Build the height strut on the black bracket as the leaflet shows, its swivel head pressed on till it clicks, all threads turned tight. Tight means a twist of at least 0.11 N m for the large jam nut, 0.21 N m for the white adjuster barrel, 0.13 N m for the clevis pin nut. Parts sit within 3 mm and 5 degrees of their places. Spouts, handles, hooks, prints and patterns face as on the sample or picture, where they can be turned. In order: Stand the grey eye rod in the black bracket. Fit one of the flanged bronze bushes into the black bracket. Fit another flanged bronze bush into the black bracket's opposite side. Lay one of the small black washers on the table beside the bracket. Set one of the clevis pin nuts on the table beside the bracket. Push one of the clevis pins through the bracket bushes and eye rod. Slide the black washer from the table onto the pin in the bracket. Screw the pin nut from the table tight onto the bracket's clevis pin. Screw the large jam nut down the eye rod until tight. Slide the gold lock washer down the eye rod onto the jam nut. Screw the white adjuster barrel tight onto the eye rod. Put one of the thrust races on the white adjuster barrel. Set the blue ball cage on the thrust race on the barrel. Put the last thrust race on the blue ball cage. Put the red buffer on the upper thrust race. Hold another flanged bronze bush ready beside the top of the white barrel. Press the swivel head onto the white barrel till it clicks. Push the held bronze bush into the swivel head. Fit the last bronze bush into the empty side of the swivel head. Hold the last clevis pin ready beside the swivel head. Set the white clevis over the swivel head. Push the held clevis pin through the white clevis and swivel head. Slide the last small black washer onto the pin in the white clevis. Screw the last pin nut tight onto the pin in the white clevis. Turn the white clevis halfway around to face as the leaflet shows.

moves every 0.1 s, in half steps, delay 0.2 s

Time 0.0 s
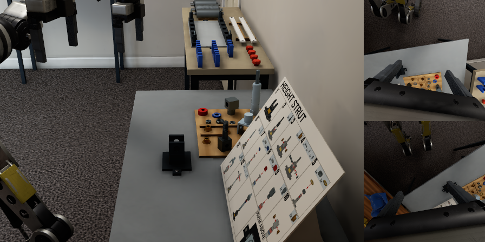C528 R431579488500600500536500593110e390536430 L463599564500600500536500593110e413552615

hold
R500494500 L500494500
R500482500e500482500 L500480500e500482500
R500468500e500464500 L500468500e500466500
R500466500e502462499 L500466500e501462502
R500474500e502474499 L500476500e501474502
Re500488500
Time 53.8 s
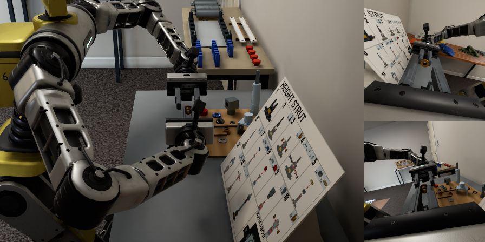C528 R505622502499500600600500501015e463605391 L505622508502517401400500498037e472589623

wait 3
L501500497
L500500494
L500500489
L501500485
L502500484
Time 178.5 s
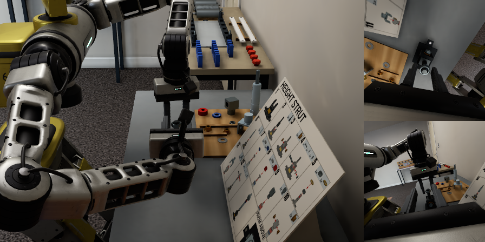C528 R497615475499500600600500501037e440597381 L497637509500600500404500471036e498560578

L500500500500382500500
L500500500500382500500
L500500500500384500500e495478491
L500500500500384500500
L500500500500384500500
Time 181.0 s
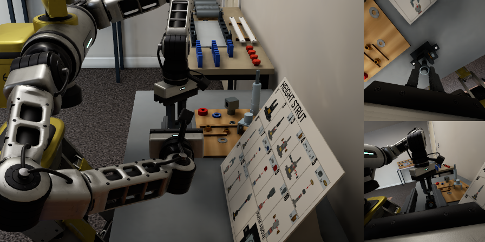C528 R497615475499500600600500501037e440597381 L497637509500600500418500443024e498558577

L500500500500616500500
L500500500500616500500
L502500499500616500500
L502500499500618500500e502508499
L502500499500618500500
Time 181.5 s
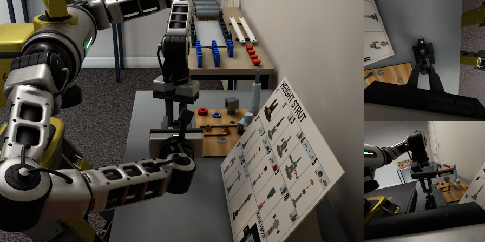C528 R497615475499500600600500501037e440597381 L497637509500600500412500548024e498563578

L500500500498616501500
L500500500498616501500
L500500500500616500500
L502500499500616500500e501506497
L502500499500618500500
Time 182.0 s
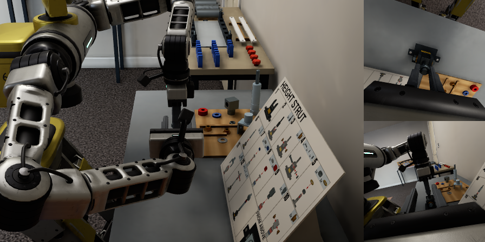C528 R497615475499500600600500501037e440597381 L497637509500600500494500600024e499566579

L500500500500614500500
L500500500500594500500
L500500500500570500500
L500500500500540500500
hold
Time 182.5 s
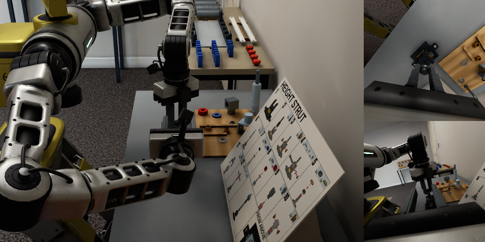C528 R497615475499500600600500501037e440597381 L497638509500600500586500551024e499568580

hold
L500500500500490500512
L500500500500474500500e499488496
L500500500500436500500
L499500498500402500500
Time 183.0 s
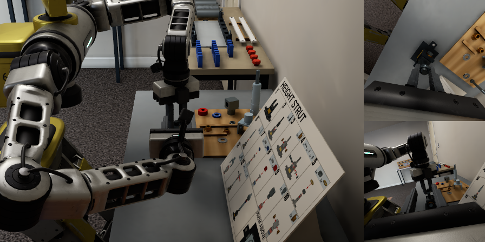C528 R497615475499500600600500501037e440597381 L497638509500600500589500546035e499569580

L500500500500388500500
L500500500500384500500
L500500500500382500500
L500500500500382500500e498484494
L500500500500384500500
